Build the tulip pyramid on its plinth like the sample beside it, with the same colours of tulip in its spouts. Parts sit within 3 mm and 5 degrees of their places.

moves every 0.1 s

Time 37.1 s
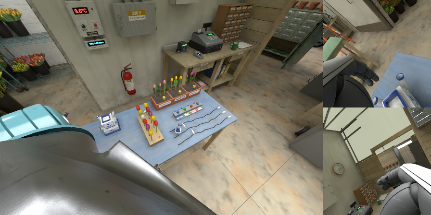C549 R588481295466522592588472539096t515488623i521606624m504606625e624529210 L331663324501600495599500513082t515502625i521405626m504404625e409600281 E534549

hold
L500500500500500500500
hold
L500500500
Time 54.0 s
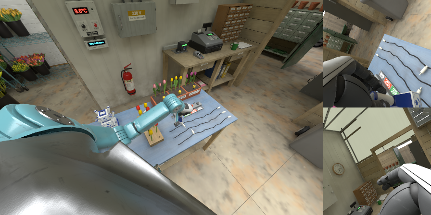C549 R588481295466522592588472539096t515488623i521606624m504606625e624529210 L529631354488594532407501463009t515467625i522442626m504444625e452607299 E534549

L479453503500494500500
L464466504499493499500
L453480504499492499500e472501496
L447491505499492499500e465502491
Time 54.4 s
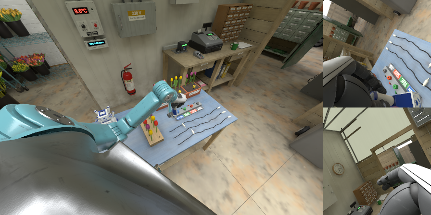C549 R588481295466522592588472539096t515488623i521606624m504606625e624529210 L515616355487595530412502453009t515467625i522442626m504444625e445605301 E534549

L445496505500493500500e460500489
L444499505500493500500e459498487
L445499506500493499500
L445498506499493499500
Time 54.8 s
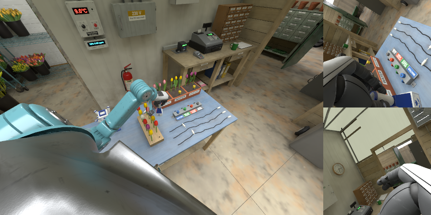C549 R588481295466522592588472539096t515488623i521606624m504606625e624529210 L491615357485595528417504445009t515467625i522442626m504444625e428605295 E534549

L445498505499493500500
L445498505500493500500
L445498506500492500500e471493478
L445498506500492500500e475493478
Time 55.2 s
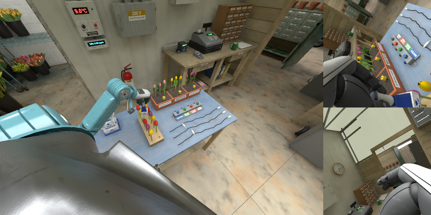C549 R588481295466522592588472539096t515488623i521606624m504606625e624529210 L471614359484595526422504437009t515467625i522442626m504444625e413601287 E534549

L445498505499493499500e477493478
L445498505499493499500
L444498506500492500500
L445498506500492500500
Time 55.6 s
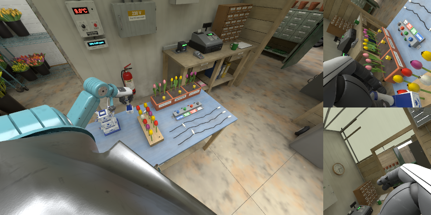C549 R588481295466522592588472539096t515488623i521606624m504606625e624529210 L447613361483596524429505429009t515467625i522442626m504444625e404598277 E534549

L445498505500493500500
L445498505500493500500
L445498506500493500500
L445498506500493499500
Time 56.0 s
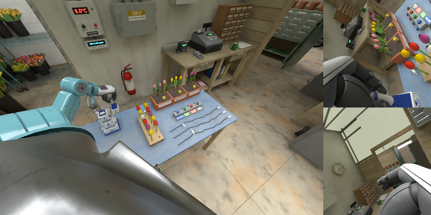C549 R588481295466522592588472539096t515488623i521606624m504606625e624529210 L420612363481596521438505421009t515467625i522442626m504444625e399595272 E534549

L445498506499492499500
L448500505499493500500
L455503504500494500500
L472509502500495500500
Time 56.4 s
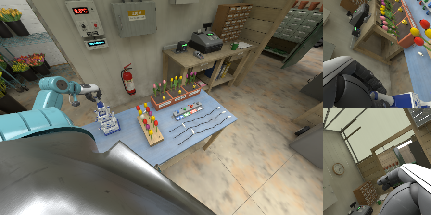C549 R588481295466522592588472539096t515488623i521606624m504606625e624529210 L398612365481596519447506416009t515467625i522442626m504444625e396591271 E534549

L487513501e505505499
L497510500
L500504500
hold
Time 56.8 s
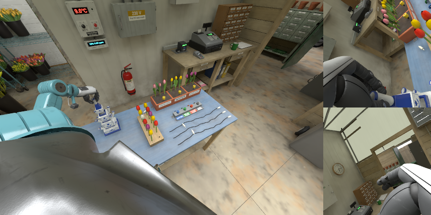C549 R588481295466522592588472539096t515488623i521606624m504606625e624529210 L395616365480596518449506414009t515467625i522442626m504444625e397593270 E534549

hold
L501504500
L501508500
L501510500
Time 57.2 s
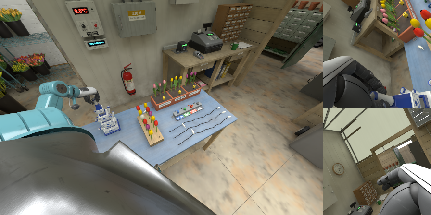C549 R588481295466522592588472539096t515488623i521606624m504606625e624529210 L395618365480596518449506414009t515467625i522442626m504444625e397593270 E534549

L500510500
L500509500
L500508500
hold
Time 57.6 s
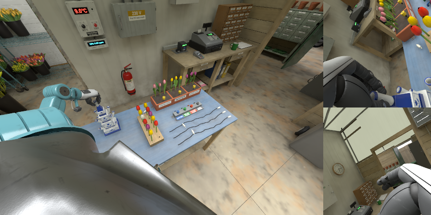C549 R588481295466522592588472539096t515488623i521606624m504606625e624529210 L395622366480596518449506414009t515467625i522442626m504444625e398594269 E534549

hold
L500500500
Lt503486496i498511496m501503499
Lt502489497i499509497m501502499
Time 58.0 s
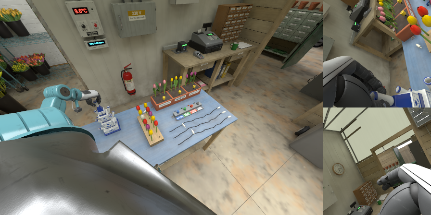C549 R588481295466522592588472539096t515488623i521606624m504606625e624529210 L395622366480596518449506414009t515467625i521442626m504444625e399595269 E534549

Lt501496499i500503499m500501500
Lt500501500i501500500m499500500
Lt500501500i500499500m499499500
Lt500502500i500498500m500498500
Lt500502500i500498500m500497500
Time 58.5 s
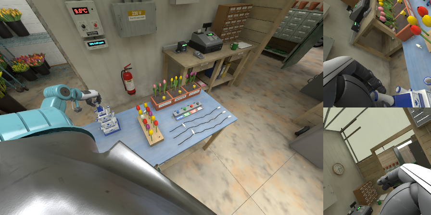C549 R588481295466522592588472539096t515488623i521606624m504606625e624529210 L395622366480596518449506414013t515469625i522440626m504443625e399595269 E534549

Lt500504500i500494500m500494500
Lt500502500i500496500
Lt500500499i499498499
Lm501498500
hold
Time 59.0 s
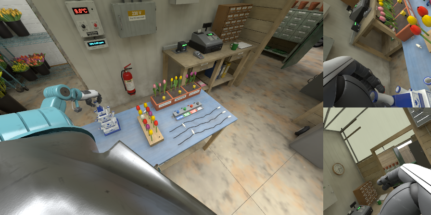C549 R588481295466522592588472539096t515488623i521606624m504606625e624529210 L395622366480596518449506414019t515470624i521436625m504437625e399595269 E534549

hold
hold
L500488500t500503500i500497500m500496500
L501477500
L506473501501502501500t500508500i500492500m500492500
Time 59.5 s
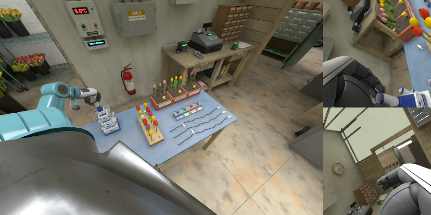C549 R588481295466522592588472539096t515488623i521606624m504606625e624529210 L395619366480596518448506414022t515472624i521435625m504435625e397593270 E534549

L513479503501505501500
L528495508502509502500
L543513512502511504500
L550522514502512504500
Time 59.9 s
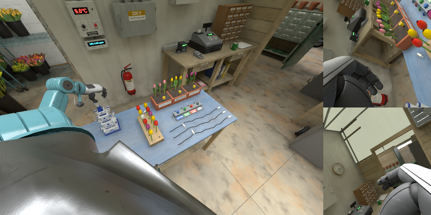C549 R588481295466522592588472539096t515488623i521606624m504606625e624529210 L406615369479595523439505421035t515478624i521428625m504428625e397593273 E534549

L550523514503512504500
L550523513503512504500
L550523513503512504500
L550522513503513504500
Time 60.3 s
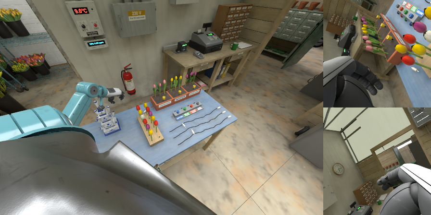C549 R588481295466522592588472539096t515488623i521606624m504606625e624529210 L425624374477593529427504432036t515479624i521428625m504428625e402596279 E534549

L550522513503513503500e519509518
L548522513502512503500
L545521512502511503500
L534518508502509503500
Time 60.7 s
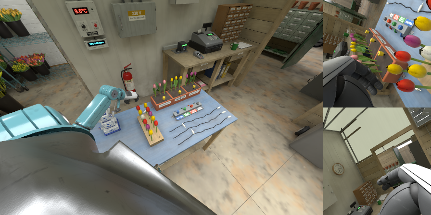C549 R588481295466522592588472539096t515488623i521606624m504606625e624529210 L448634381478590537415501448036t515479624i521428625m504428625e410600287 E534549

L521514505502506502500
L509507502
L503502501
L500500500
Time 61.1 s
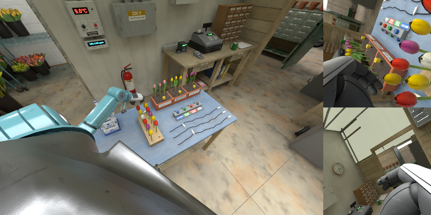C549 R588481295466522592588472539096t515488623i521606624m504606625e624529210 L454638383478589540412500452036t515479624i521428625m504428625e413601289 E534549

hold
hold
hold
L500510500
L500520499t500497500i500503500m500503500
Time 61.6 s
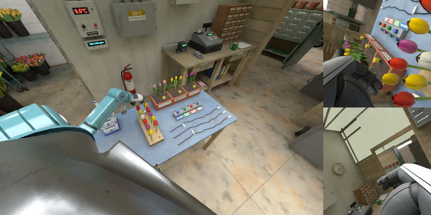C549 R588481295466522592588472539096t515488623i521606624m504606625e624529210 L454640383478589540412500452036t515479624i521428625m504428625e414601289 E534549

L500524499i500502500m500501500
L500523500i500502500m500501500
L500521500t500501500m500501500
L500518500t500498500i500502500m500502500
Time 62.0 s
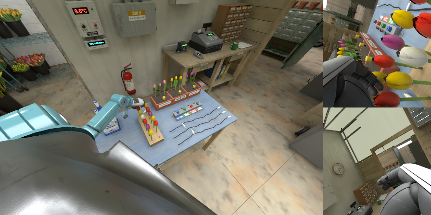C549 R588481295466522592588472539096t515488623i521606624m504606625e624529210 L454650382478589540412500452031t515476624i521430625m504430625e415602288 E534549

L500510500t500499500i500501500
L500503500t500497500i500502500
Lt500500501i501500500
Lt500499500i500503500m500503500
Lt500496500i500505500m500505500
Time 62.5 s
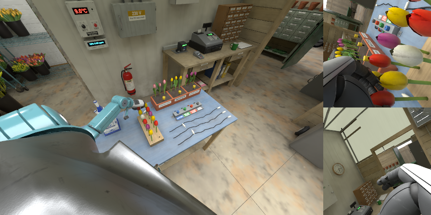C549 R588481295466522592588472539096t515488623i521606624m504606625e624529210 L454652382478589540412500452028t515475625i521432625m504432625e416603288 E534549

Lt500494500m500505500
Li500505500m500505500
Lt500499500i500501500m500501500
Lt500497499i500502499m500501499
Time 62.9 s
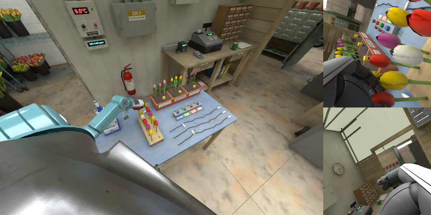C549 R588481295466522592588472539096t515488623i521606624m504606625e624529210 L454652382478589540412500452022t515473625i521436626m504436626e416603288 E534549

L500499500
L500492500t501494499i500504499m500503499
L500484500e498499501
L500479500e497498502
